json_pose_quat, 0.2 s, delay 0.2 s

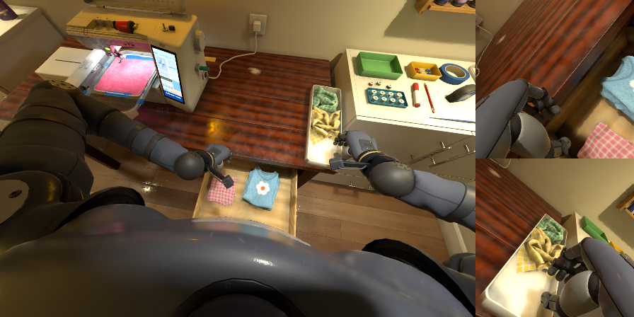R 429 -272 317, 29 0 -96, 96 0 29, 24, tips 15 27 125, 21 66 125, 4 66 125, -12 67 122, -27 69 109. L 334 109 228, 0 0 -100, -94 33 0, 36, tips 15 -21 124, 21 -72 125, 4 -73 126, -12 -73 122, -27 -75 109. Base. Camera 110 11 802, 41 8 -91, 19 -98 0
{"right": {"position": [0.429, -0.272, 0.317], "rotation": [0.104, 0.700, 0.698, 0.104], "gripper": 0.024, "thumb": [0.015, 0.027, 0.125], "index": [0.021, 0.066, 0.125], "middle": [0.004, 0.066, 0.125], "ring": [-0.012, 0.067, 0.122], "little": [-0.027, 0.069, 0.109]}, "left": {"position": [0.334, 0.109, 0.228], "rotation": [0.001, 0.577, -0.817, 0.001], "gripper": 0.036, "thumb": [0.015, -0.021, 0.124], "index": [0.021, -0.072, 0.125], "middle": [0.004, -0.073, 0.126], "ring": [-0.012, -0.073, 0.122], "little": [-0.027, -0.075, 0.109]}, "base": [0.000, 0.000, 0.000]}

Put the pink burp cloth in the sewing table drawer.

{"right": {"position": [0.429, -0.271, 0.317]}, "left": {"position": [0.317, 0.113, 0.150], "rotation": [0.005, 0.672, -0.741, -0.006], "middle": [0.004, -0.073, 0.125]}}
